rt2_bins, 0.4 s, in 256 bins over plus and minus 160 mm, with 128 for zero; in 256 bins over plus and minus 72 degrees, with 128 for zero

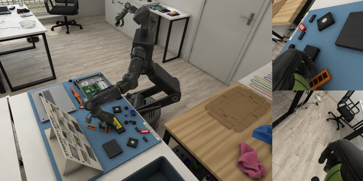R 303 -477 207, 0 0 -100, 76 64 0, 17, tips 17 24 107, 17 70 108, 7 43 74, -10 40 66, -21 39 59. L 166 741 14, 0 1 -100, 100 9 0, 18, tips 17 -24 106, 17 -70 107, 6 -44 74, -10 -40 66, -21 -40 59. Base. Camera -22 1467 954, 3 -77 -64, -99 -10 7

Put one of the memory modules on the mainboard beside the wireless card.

0 128 128 128 128 128 128 208 128 128 128 128 128 128 128 128 128 128 128 128 128 128 128 128 128 124 128 129 128 208 128 128 128 128 128 128 128 128 128 128 128 128 128 128 128 128 128 128
